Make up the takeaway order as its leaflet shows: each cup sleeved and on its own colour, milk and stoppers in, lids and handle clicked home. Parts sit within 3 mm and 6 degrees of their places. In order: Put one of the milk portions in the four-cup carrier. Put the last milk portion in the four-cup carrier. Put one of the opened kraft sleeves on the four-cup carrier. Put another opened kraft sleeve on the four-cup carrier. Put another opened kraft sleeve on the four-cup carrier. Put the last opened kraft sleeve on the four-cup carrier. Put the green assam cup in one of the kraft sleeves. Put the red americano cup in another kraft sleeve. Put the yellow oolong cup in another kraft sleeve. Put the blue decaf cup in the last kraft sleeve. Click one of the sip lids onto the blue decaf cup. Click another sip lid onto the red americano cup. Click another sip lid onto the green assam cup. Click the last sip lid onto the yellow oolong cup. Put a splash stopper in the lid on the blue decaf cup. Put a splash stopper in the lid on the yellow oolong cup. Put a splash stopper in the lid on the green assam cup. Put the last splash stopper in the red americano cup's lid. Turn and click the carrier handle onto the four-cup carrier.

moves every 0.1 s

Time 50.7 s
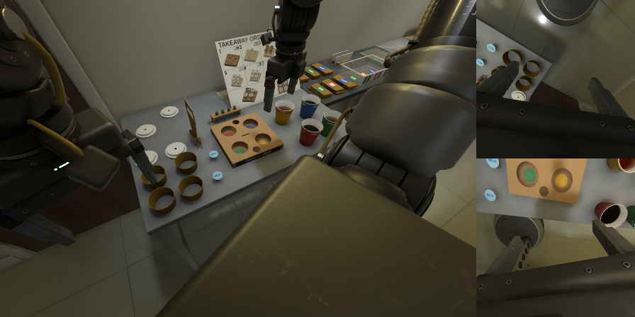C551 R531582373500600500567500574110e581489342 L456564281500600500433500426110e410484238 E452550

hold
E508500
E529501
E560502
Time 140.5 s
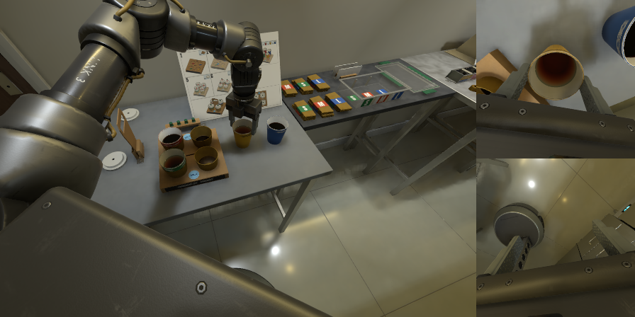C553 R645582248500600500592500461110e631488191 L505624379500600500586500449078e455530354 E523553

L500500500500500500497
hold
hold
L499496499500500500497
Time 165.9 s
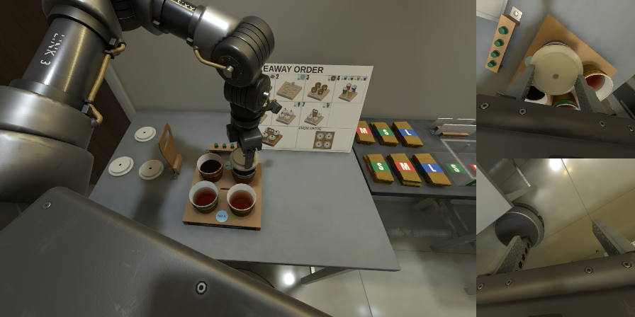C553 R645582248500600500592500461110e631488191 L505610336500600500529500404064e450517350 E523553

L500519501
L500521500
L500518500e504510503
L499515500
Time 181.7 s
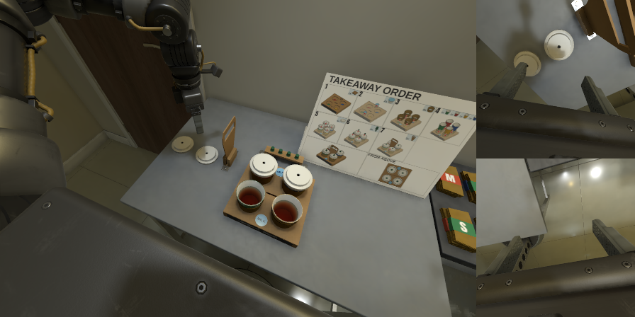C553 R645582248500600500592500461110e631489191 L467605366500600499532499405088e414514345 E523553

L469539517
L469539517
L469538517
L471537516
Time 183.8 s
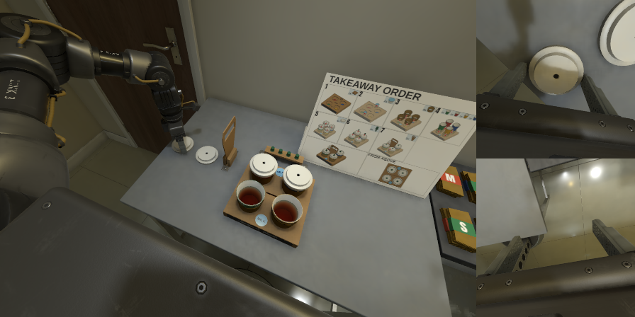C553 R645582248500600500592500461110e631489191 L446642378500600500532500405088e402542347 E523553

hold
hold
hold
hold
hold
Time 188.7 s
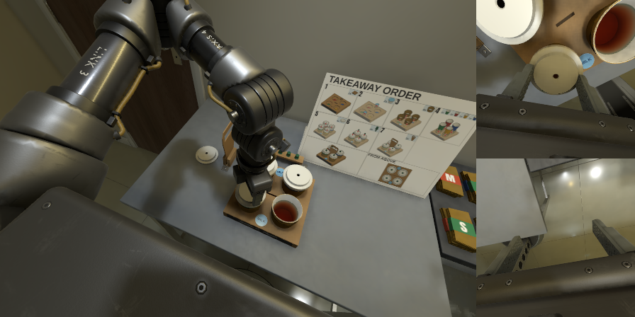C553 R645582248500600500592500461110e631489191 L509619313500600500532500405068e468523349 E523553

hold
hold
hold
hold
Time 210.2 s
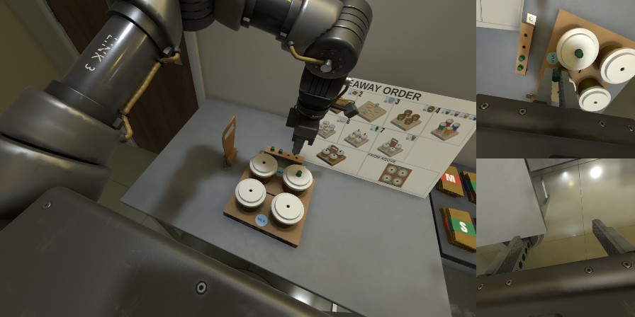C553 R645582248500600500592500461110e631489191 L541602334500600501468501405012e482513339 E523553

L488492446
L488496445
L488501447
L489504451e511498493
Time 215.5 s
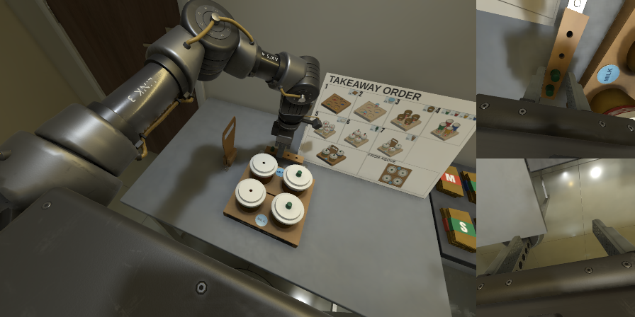C553 R645582248500600500592500461110e631489191 L539635360500600500468500405033e486537345 E523553

hold
L500500500500500500476
hold
hold
hold
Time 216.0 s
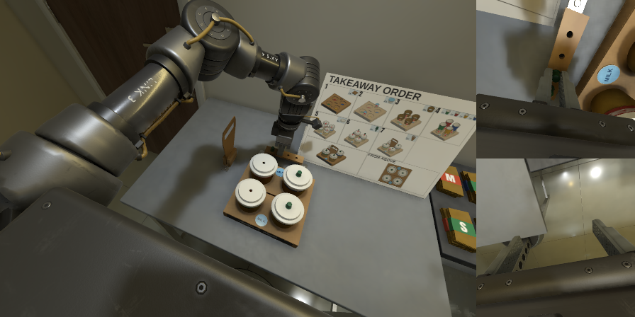C553 R645582248500600500592500461110e631489191 L539635360500600500468500405012e486537345 E523553

hold
hold
L499498500500500500497
L499488500500500500497
L500476500
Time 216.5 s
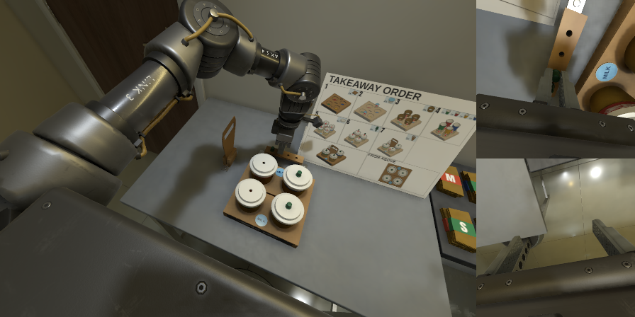C553 R645582248500600500592500461110e631489191 L539631360500600500468500405012e485536345 E523553

L498463497
L495455491
L490452483
L485457475
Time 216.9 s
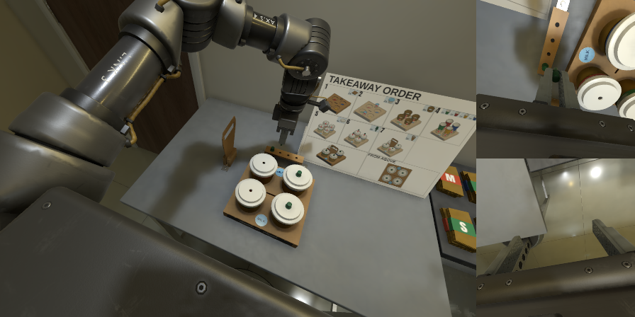C553 R645582248500600500592500461110e631489191 L536613355500600501468501405012e480523344 E523553

L479466467
L475475460e473476501
L472485455e475482501
L471491453
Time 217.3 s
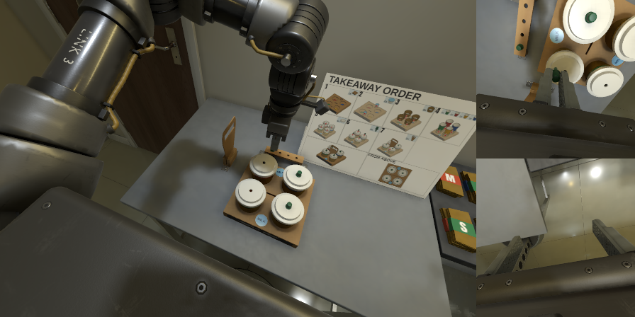C553 R645582248500600500592500461110e632488191 L525603338500600501468501405012e469513345 E523553

L471495453
L472496453
L473499456
L476502462
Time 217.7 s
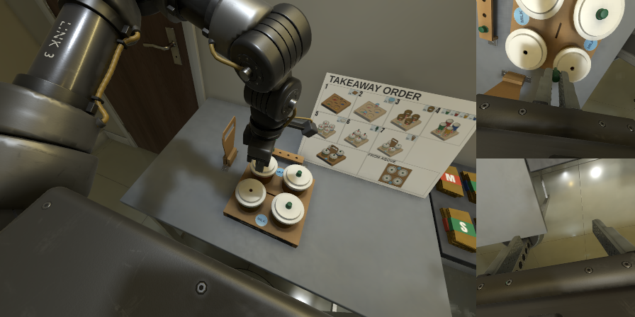C553 R645582248500600500592500461110e631489191 L514602320500600501468501405012e463510345 E523553

L483504471
L489506480e503499499
L494505490
hold
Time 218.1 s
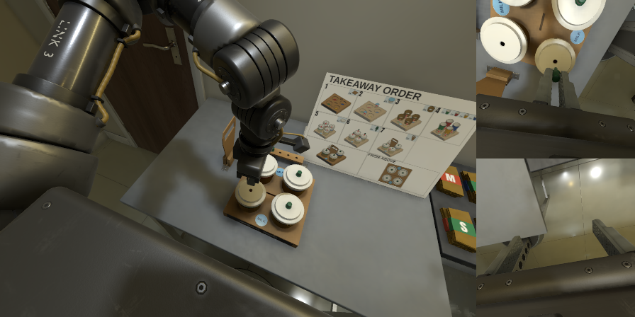C553 R645582248500600500592500461110e631488191 L509604312499600500468500405012e463509345 E523553

hold
hold
L500515500
L500529501
L500530501500500500497
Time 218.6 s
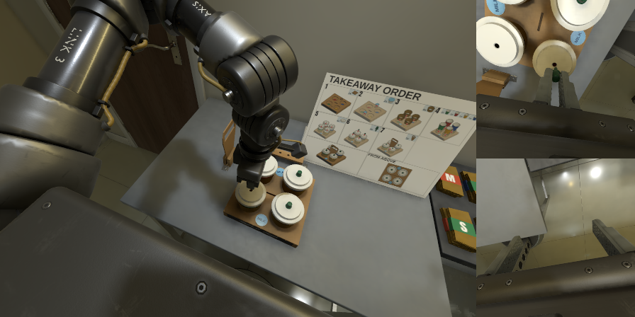C553 R645582248500600500592500461110e631488191 L509610313499600500468500405012e466515347 E523553

L500522501
L499514500
L499508499
hold
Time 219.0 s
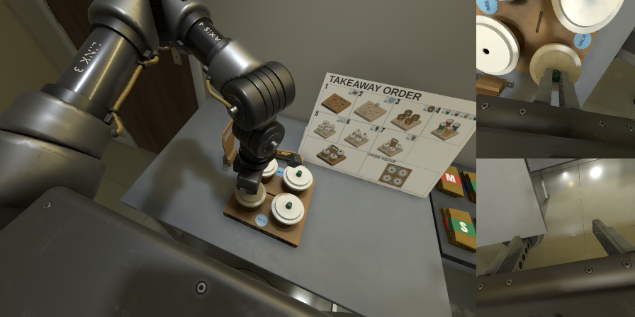C553 R645582248500600500592500461110e631488191 L509617313499600500468500405012e468521348 E523553

L500501500
hold
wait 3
L500500500500500500521
hold
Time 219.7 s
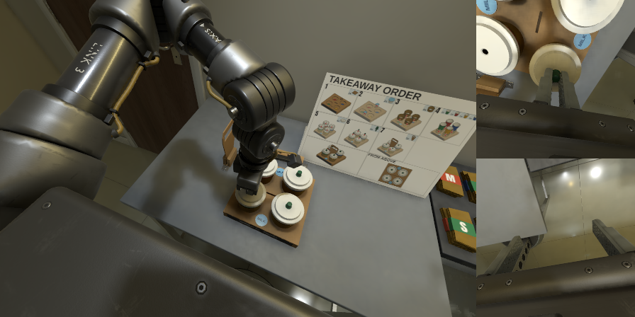C553 R645582248500600500592500461110e631488191 L509617313499600500468500405012e468521348 E523553

hold
hold
hold
hold
L500495501
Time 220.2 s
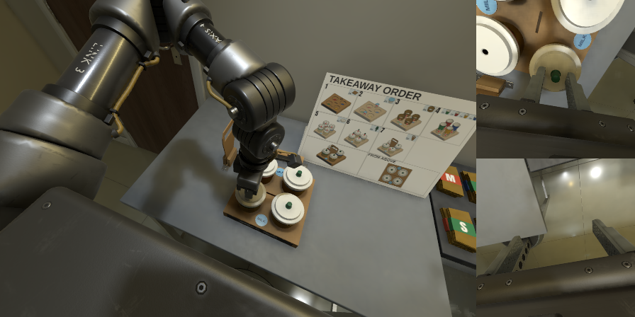C553 R645582248500600500592500461110e631488191 L509617313499600500468500405033e468521348 E523553

L501485502
L504478510
L509477522
L515484534e490489498
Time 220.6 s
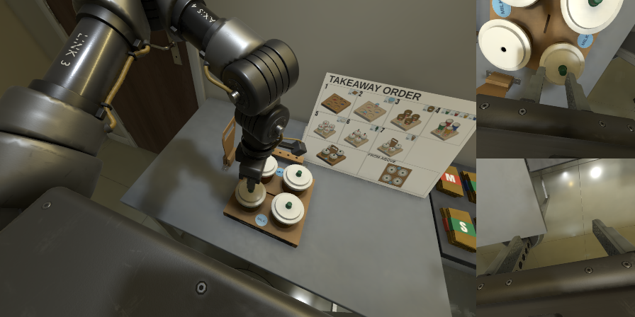C553 R645582248500600500592500461110e631488191 L511609318499600500468500405033e464515347 E523553

L519494541e496497500
L520502545e501504502
L520505546
L520506546
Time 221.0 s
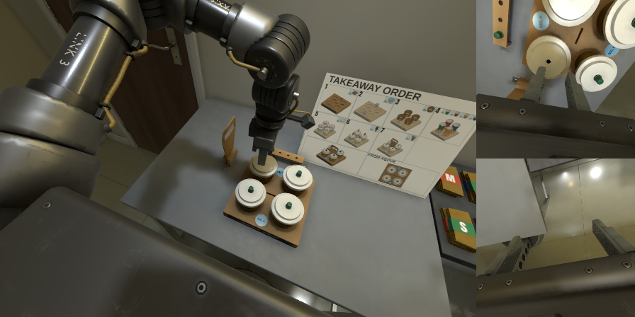C553 R645582248500600500592500461110e631489191 L520609336499600499468499405033e464516347 E523553

L519506545
L519509544501500499500
L518516541
L515524536
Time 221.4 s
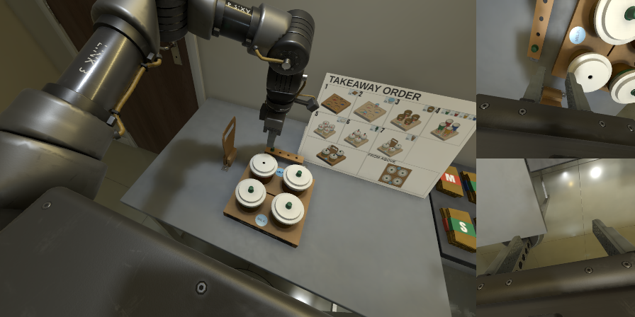C553 R645582248500600500592500461110e631489191 L528613354500600499468499405033e471521347 E523553

L511531524
L507531514
L503525507
L501516504
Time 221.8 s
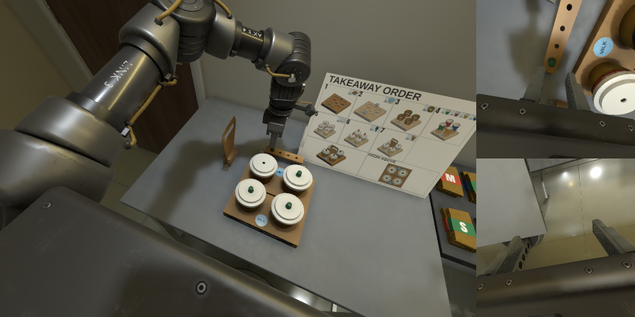C553 R645582248500600500592500461110e631489191 L531624362500600500468500405033e476530348 E523553

hold
hold
hold
L502506501
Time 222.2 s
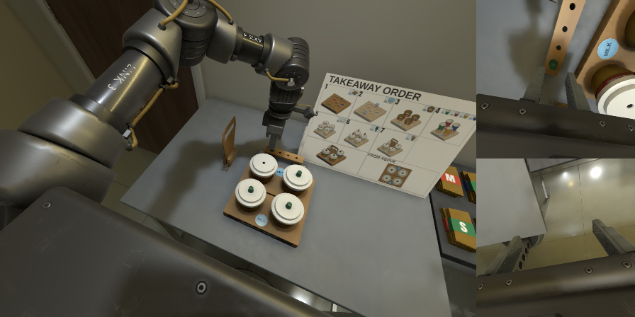C553 R645582248500600500592500461110e631489191 L531626363500600500468500405033e476532348 E523553

L503512503
L502516503
L501517501
L500514500
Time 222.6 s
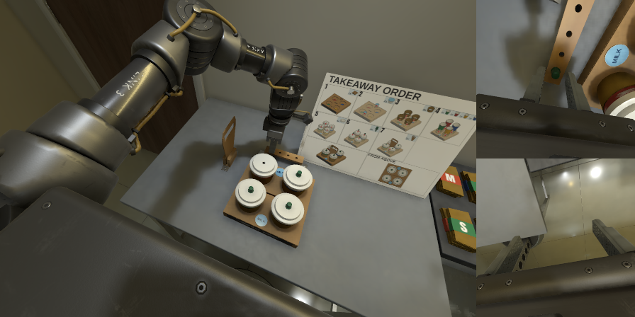C553 R645582248500600500592500461110e631489191 L532633363500600500468500405033e478536348 E523553

L499509500
hold
hold
hold
L500500500500500500476
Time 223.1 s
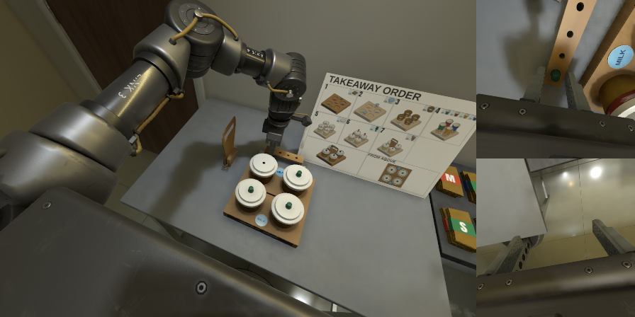C553 R645582248500600500592500461110e631489191 L532635363500600500468500405033e478538348 E523553

hold
hold
hold
hold
hold
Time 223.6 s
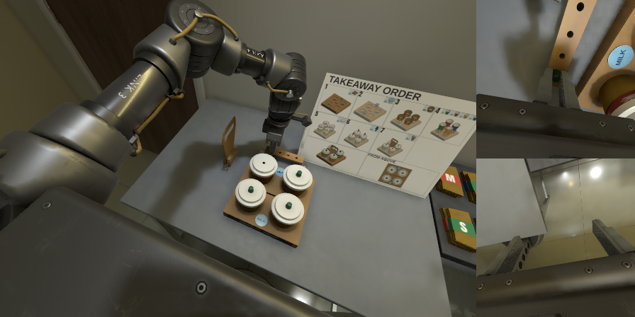C553 R645582248500600500592500461110e631489191 L532635363500600500468500405012e479538348 E523553

L500494500500500500497
L500484499500500500497
L499471498500500500497
L497460494
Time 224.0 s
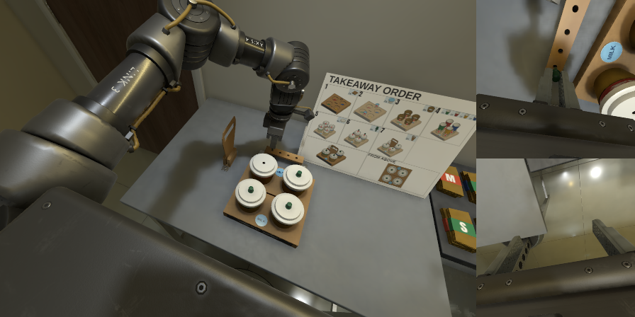C553 R645582248500600500592500461110e631489191 L532626363500600500468500405012e477533348 E523553

L495455488
L492456481500500500497e486465495
L488460473500500500497
L485466465499500501497
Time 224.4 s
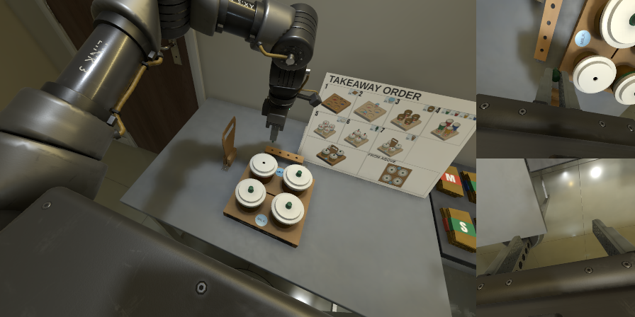C553 R645582248500600500592500461110e631489191 L528608353500600501468501405012e471519346 E523553

L484476462499500501497
L484486462499500500497
L485496467
L489502475
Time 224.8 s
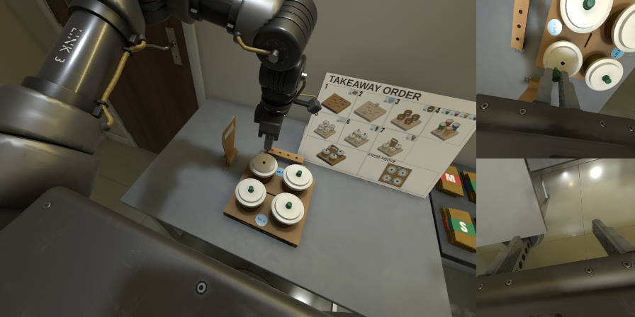C553 R645582248500600500592500461110e631489191 L521603339500600500468501405012e464513346 E523553

L494504485500499500497
L498502493500500500497
L499501498499500501497
L500500500499500501497
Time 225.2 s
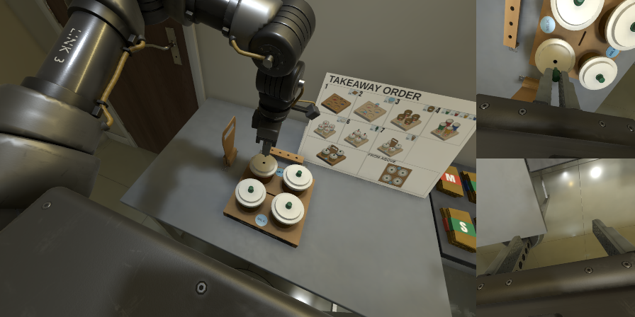C553 R645582248500600500592500461110e631488191 L520604336500600500469500405012e463513347 E523553

L500500500500500500497
L499508500500500500497
L499523500
L499530501500500500497
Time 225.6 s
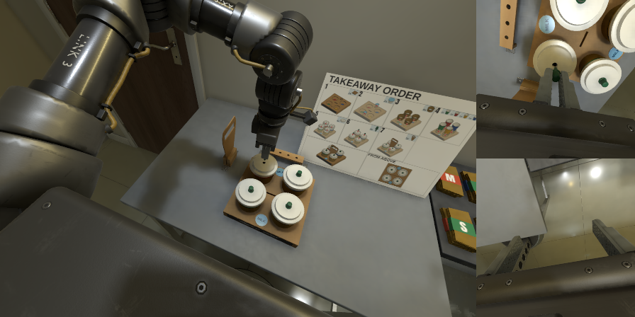C553 R645582248500600500592500461110e631488191 L520610336499600500468500405012e464517348 E523553

L500526501500500500497
L500517500
L499511499
L499505500
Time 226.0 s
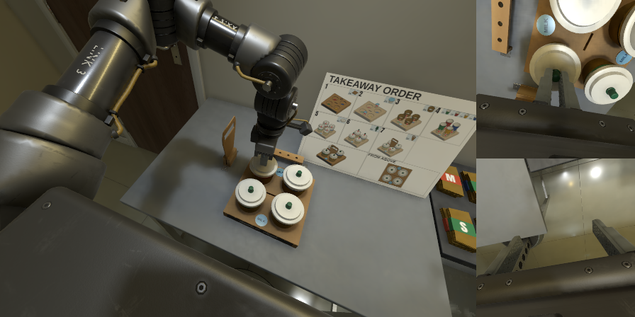C553 R645582248500600500592500461110e631488191 L520617336499600500468500405012e466523349 E523553

L500502500500500499497
L500501500500500499497
L500501500500500500497
L500501500500500500497
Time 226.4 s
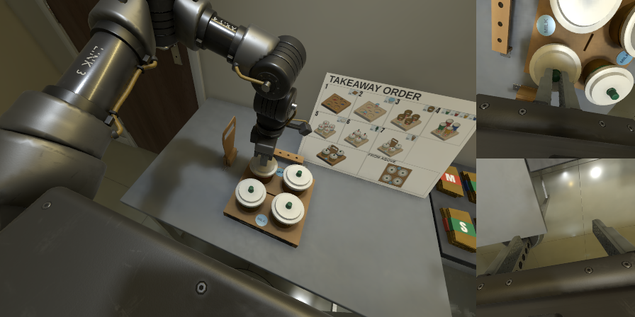C553 R645582248500600500592500461110e631489191 L520617336500600500468500405012e466523350 E523553

L500501500500500500521
hold
hold
hold
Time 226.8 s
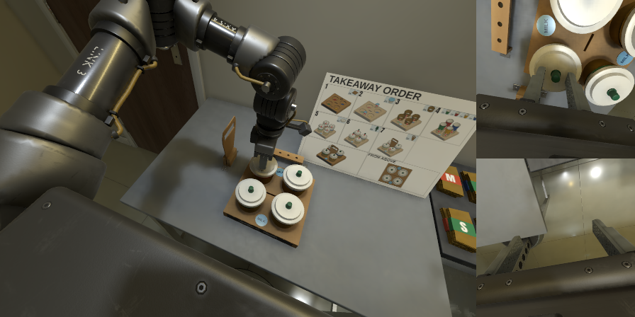C553 R645582248500600500592500461110e631488191 L520617336500600500469500405033e465523349 E523553

hold
hold
L499494500
L499483501500498500500
L496475503500494500500
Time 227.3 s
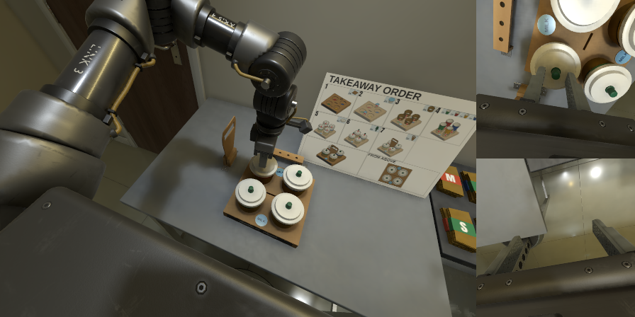C553 R645582248500600500592500461110e631488191 L520614336500600500469500405033e465521349 E523553

L493472506500489500500e488479495
L490476508500485500500
L489481509500483500500
L489486509500482500500e488485496
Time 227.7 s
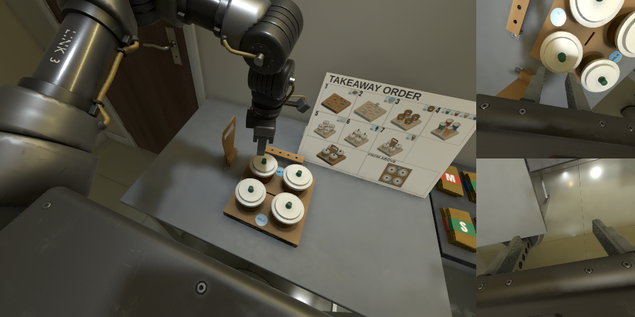C553 R645582248500600500592500461110e631488191 L516604340500600500489500401033e459514348 E523553

L489489509500482500500e489484495
L489490509500483500500e488489497
L489490509500483500500
L488490509500482500500
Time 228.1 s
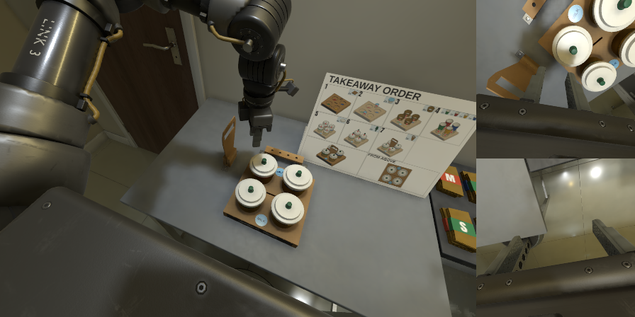C553 R645582248500600500592500461110e631489191 L512599343500600500516500401033e453509347 E523553

L488490509500482500500
L489490509500482501500e489493498
L490490509500483501500e491488495
L489491509500483500500e490488494
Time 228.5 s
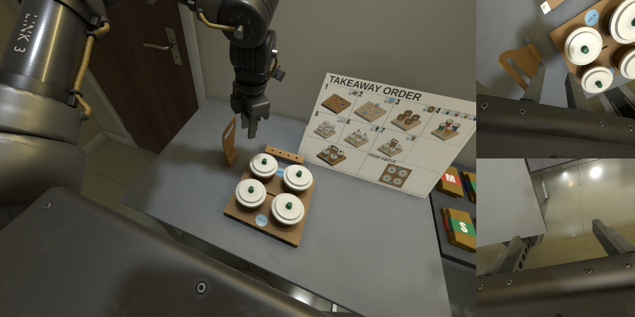C553 R645582248500600500592500461110e632489191 L507595347500600500541500409033e448507346 E523553

L489492509500482500500e488493497
L488494509500482500500e489498499
L489495510500483500500e489499500
L489497509500483500500
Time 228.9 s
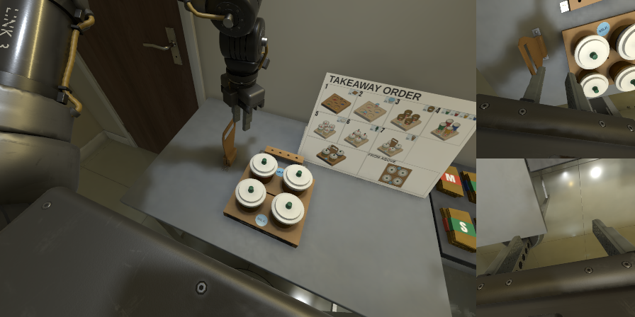C553 R645582248500600500592500461110e631489191 L502592351500600500563500422033e443505345 E523553

L489497509500482500500
L489499509500482500500
L489501509500482500500
L489503509500484500500e492501500
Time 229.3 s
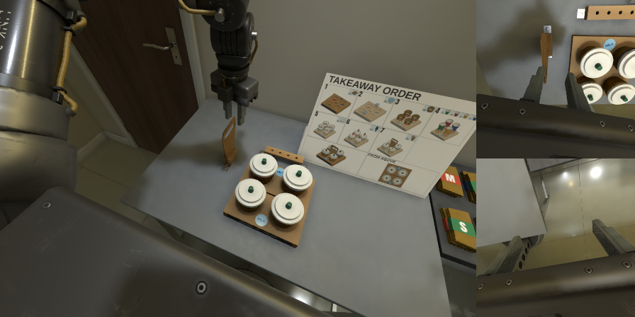C553 R645582248500600500592500461110e631489191 L498592355500600500581500442033e439506346 E523553

L490505508500485500500e494497498
L492505506500488500500e497497498
L494504504500491500500e497499499
L496502503500494500500
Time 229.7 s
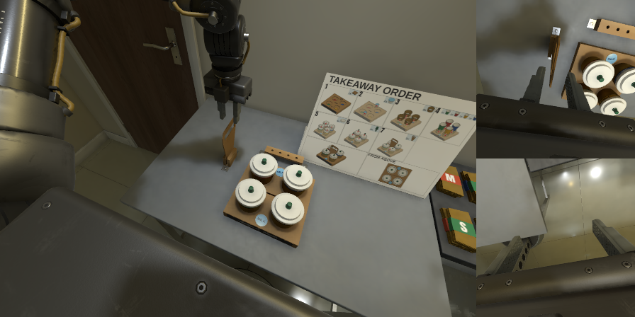C553 R645582248500600500592500461110e631489191 L494594358500600500591500458033e436505345 E523553

hold
hold
hold
L500521499
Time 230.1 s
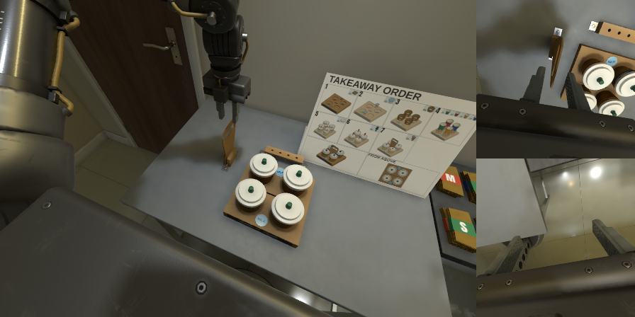C553 R645582248500600500592500461110e631489191 L494594358500600500592500460033e436505345 E523553

L499541499
L499539500
L499525501
L500514500
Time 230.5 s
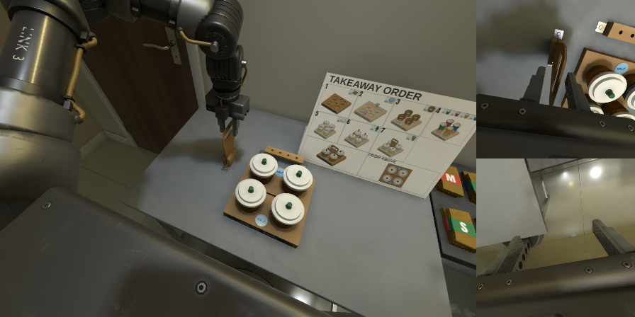C553 R645582248500600500592500461110e631488190 L494608358500600500592500460033e438514349 E523553

L500509499
hold
L499501500
hold
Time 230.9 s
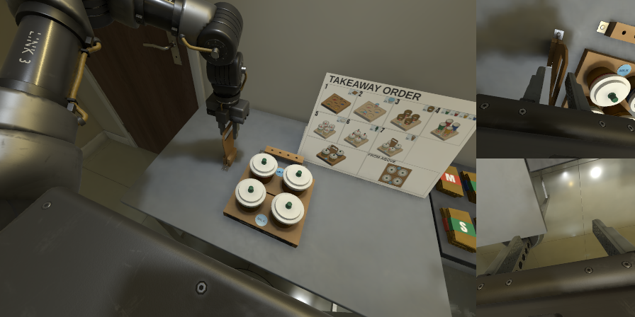C553 R645582248500600500592500461110e631489191 L493611358500600500592500460033e438516350 E523553

hold
L500500500500500500467
hold
hold
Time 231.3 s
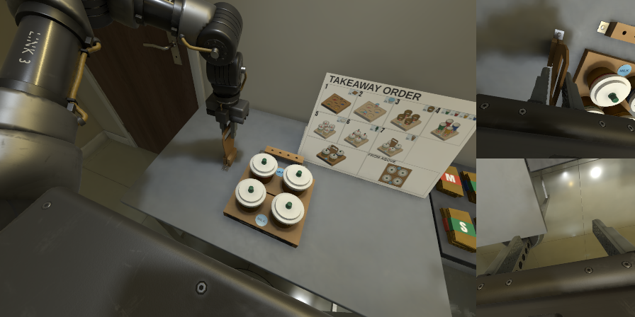C553 R645582248500600500592500461110e631489191 L493611358500600500592500460013e438516350 E523553

hold
hold
hold
L500499499
L500493499
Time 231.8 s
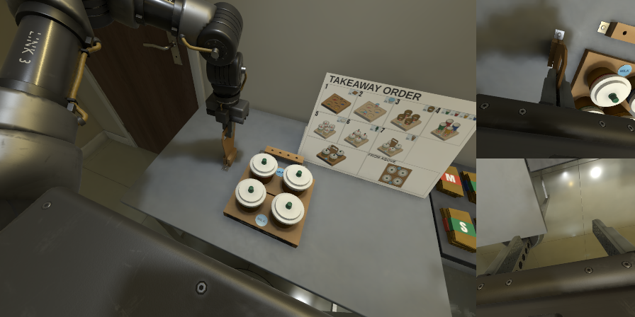C553 R645582248500600500592500461110e631489191 L493611358500600500592500460002e438516350 E523553

L500485500500500500500
L501475500
L501468499500501500500e498477490
L504462495500505500500
